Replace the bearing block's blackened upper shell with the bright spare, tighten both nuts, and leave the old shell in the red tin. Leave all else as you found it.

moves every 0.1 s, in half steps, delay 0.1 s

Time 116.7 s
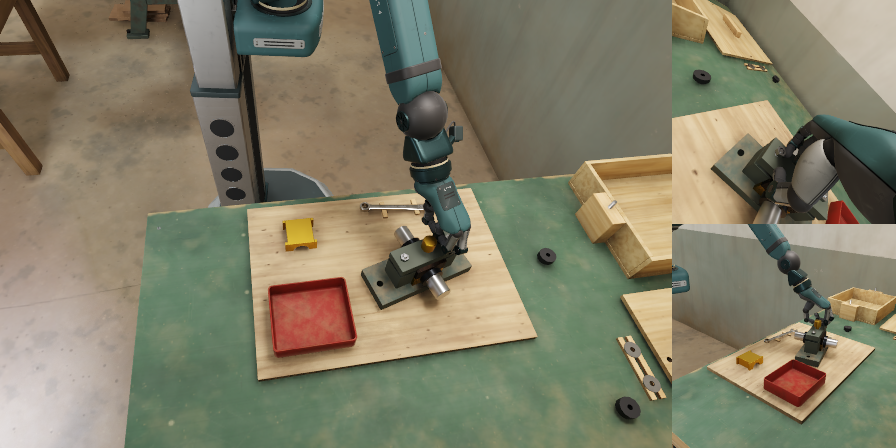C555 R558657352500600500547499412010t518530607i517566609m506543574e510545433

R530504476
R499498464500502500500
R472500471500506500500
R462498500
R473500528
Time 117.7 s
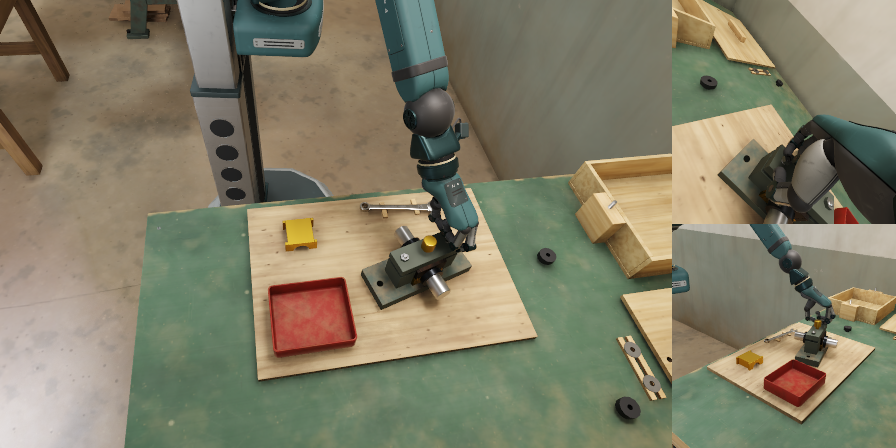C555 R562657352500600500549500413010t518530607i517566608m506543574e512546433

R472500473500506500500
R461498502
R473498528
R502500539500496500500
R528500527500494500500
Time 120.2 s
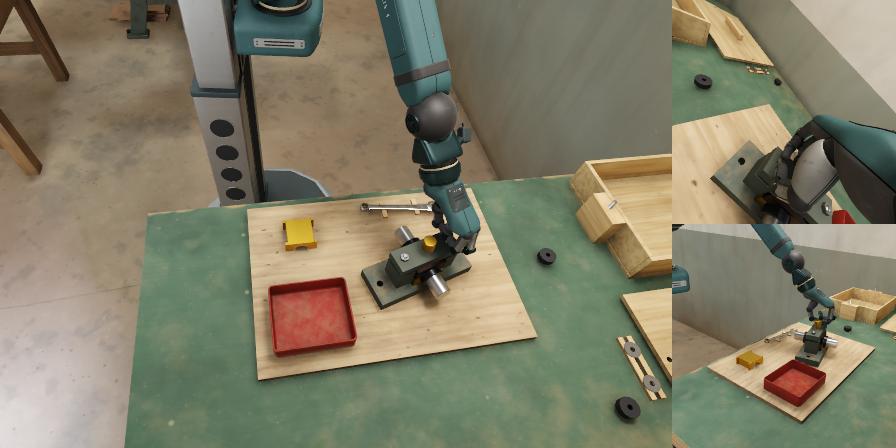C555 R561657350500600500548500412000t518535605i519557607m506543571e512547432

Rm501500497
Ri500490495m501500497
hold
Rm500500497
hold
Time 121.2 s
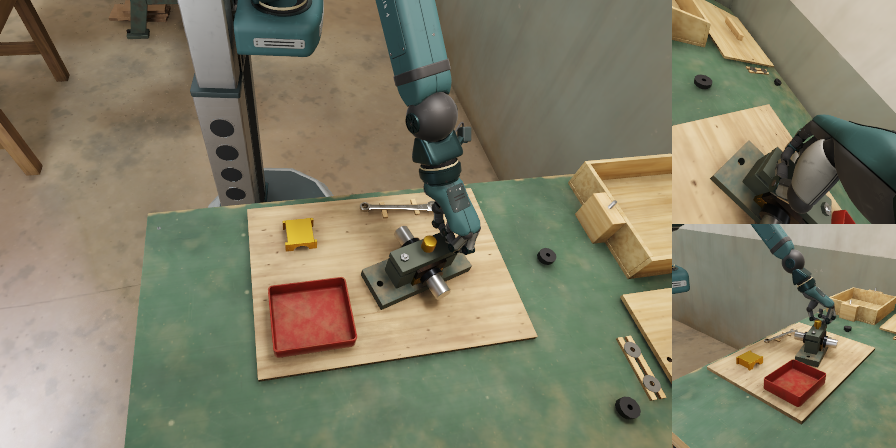C555 R561656350500600500548500412001t518535606i518557608m507544563e511547432

R500488500
R500486500
R500482500
R500478500
hold
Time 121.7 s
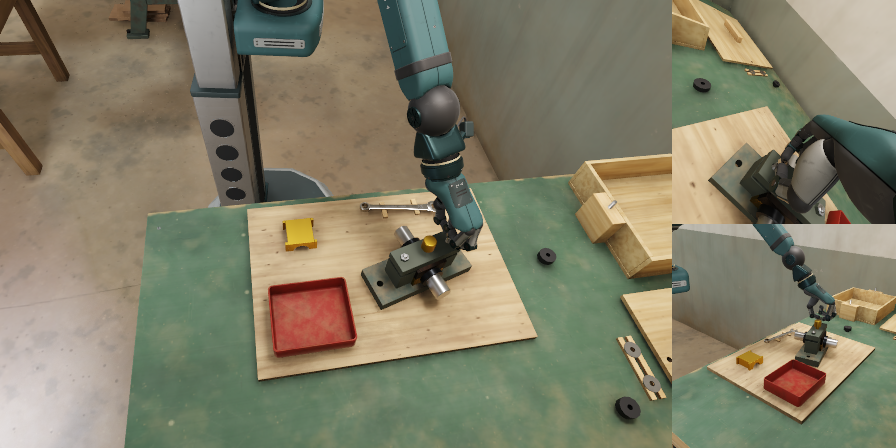C555 R561653350500600500548500412001t518535606i518557607m507545563e511545434

hold
R500500500
hold
R496498501
R475498506500504500500
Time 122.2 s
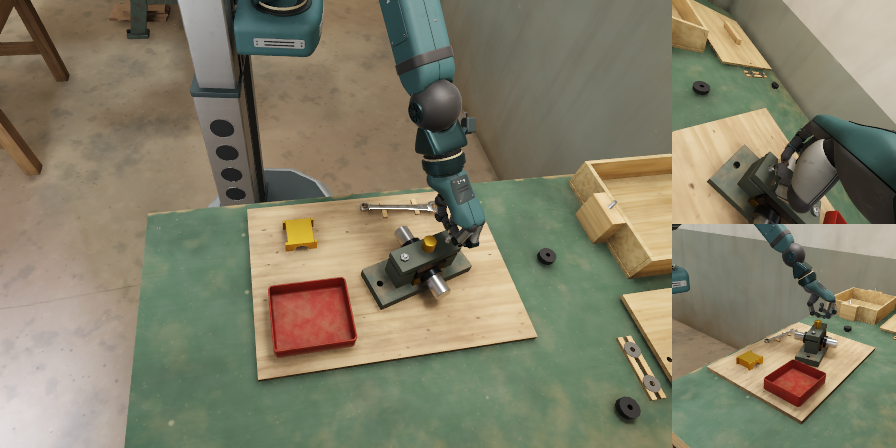C555 R561651350500600500548500412001t518535606i518557607m507545563e510545434

R452498513500508500500
R428496519500510500500
R414496523500512500500
R403498526500514500500
R397506525500516500500
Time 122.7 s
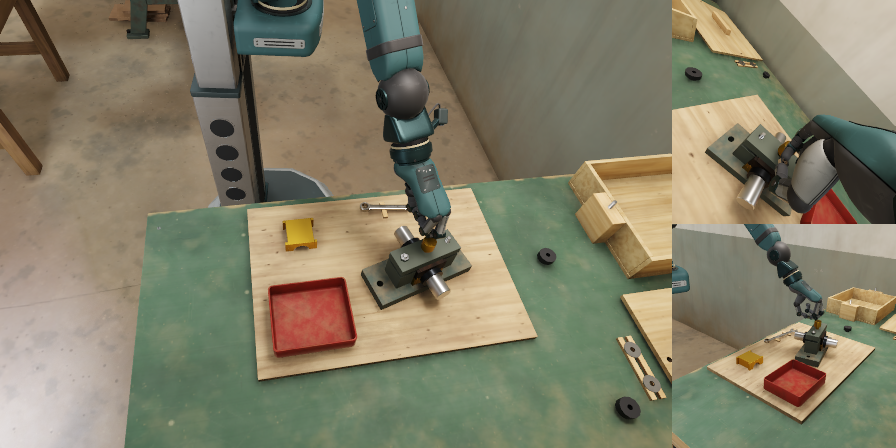C555 R545651354500600500541500409001t518535606i519557607m507545563e504539437

R408528522500514500500
R422554519502512500500
R452580511502508502500
R477592503
R492588499
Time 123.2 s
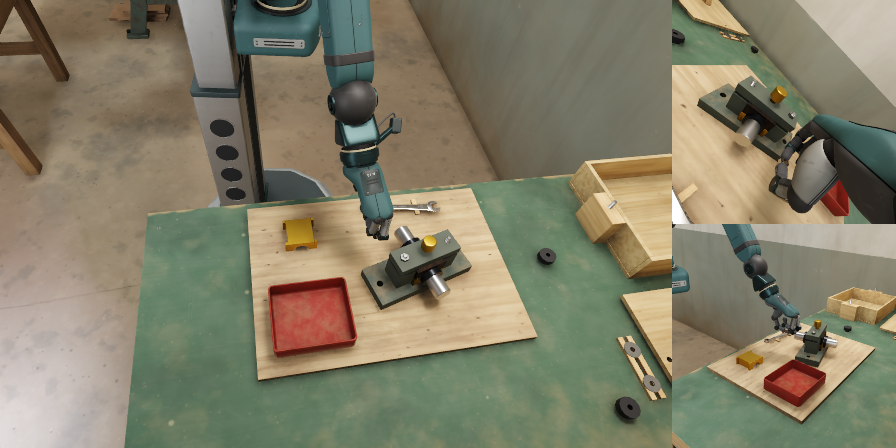C555 R527663359500600500531500405001t518535606i519557607m507545563e498538436

R496576499
R498558500
R500542502
R500522500
hold
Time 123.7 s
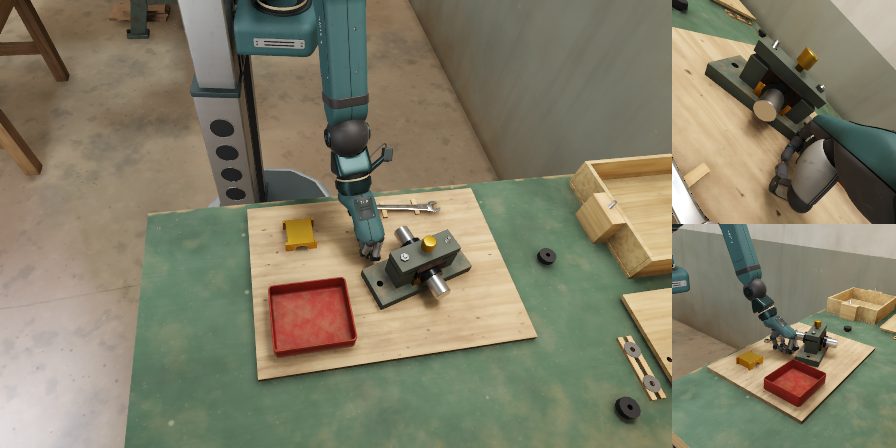C555 R527679359500600500531500405001t518535606i519557607m507545563e501549426

hold
hold
Rt501505498i501495497
Rt500499500i500499500
Rt500498500i500502500
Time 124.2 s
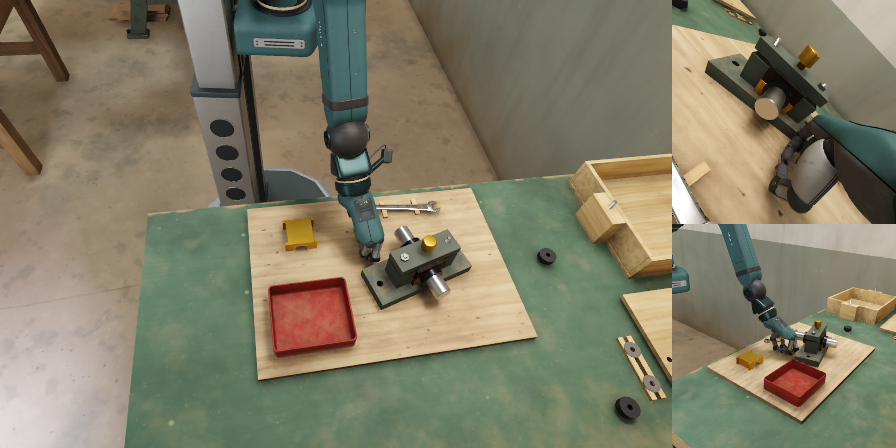C555 R527679359500600500531500405001t518535606i518557607m507545563e501550426

Rt500496501i500504500
Rt500496500
Ri500503500
Rt500499500i499503500m500499504
Rm500500506
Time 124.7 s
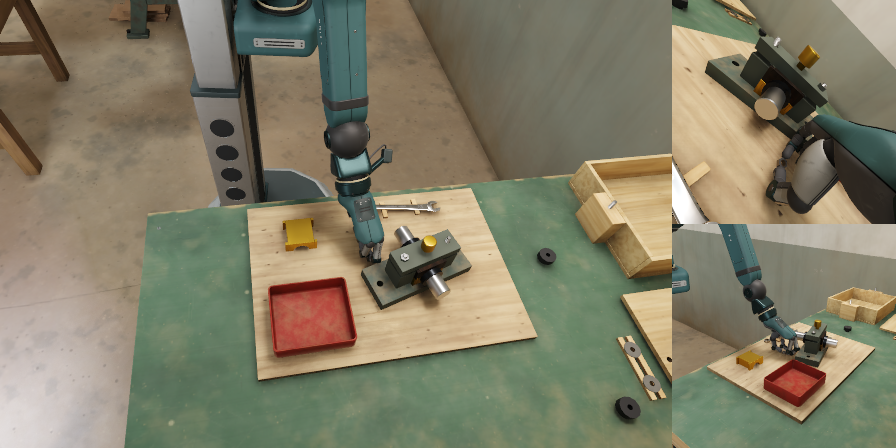C555 R527679359500600500531500405009t518530606i518562608m507544563e501550426

Rm500500506
Rm500500506
Rm500500505
Rm499500504
hold
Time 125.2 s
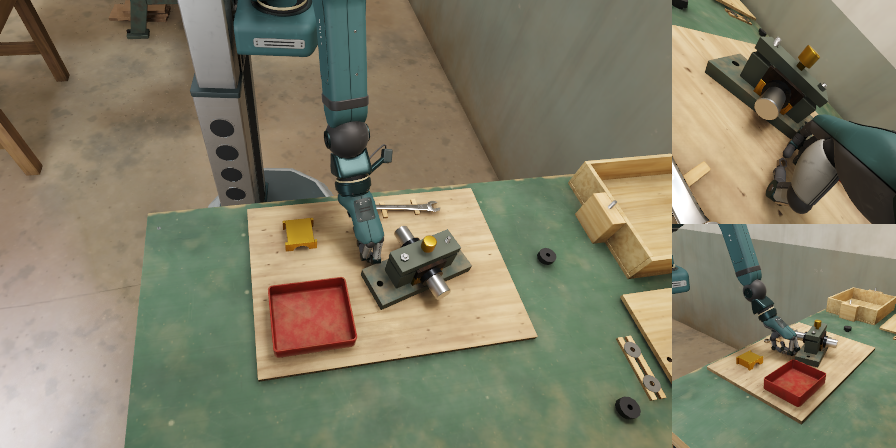C555 R527679359500600500531500405009t518530606i518564608m507544572e501550426

R500486500
R500464500m500500501
R500438500
R500418502
R502406498498500500500
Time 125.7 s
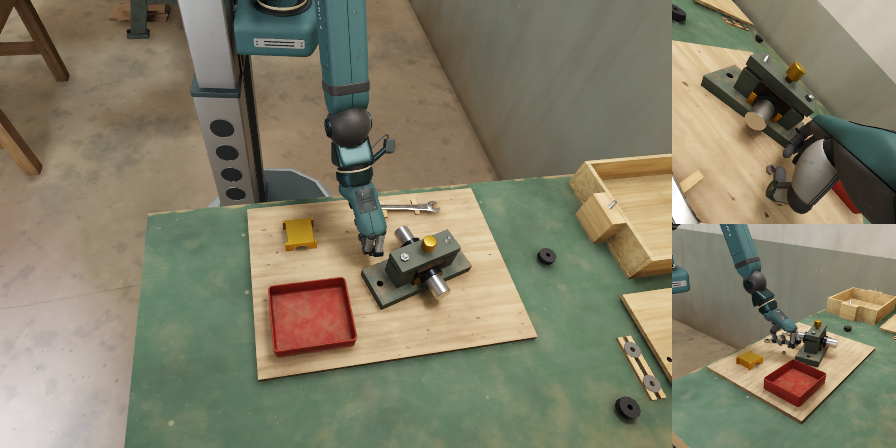C555 R527670359500600500531500405009t518530606i518564608m506544574e500545429

R507404493494500497500
R512416486488500496500
R517438478483498495500
R520460473479498493500
R523476471477498492500
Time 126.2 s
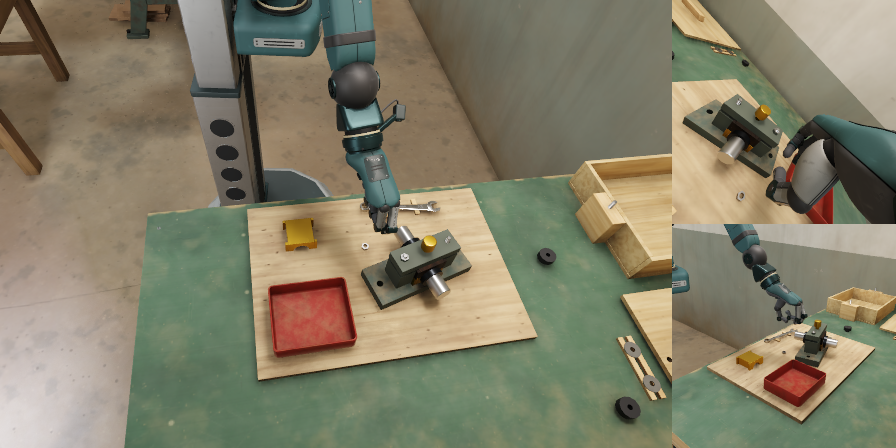C555 R530650355503599490532490406009t518530606i518564608m506544574e496534440

R525486469475498492500
R525492469473498492500
R525494469473498490500
R523496471475498490500
R520496475479498493500
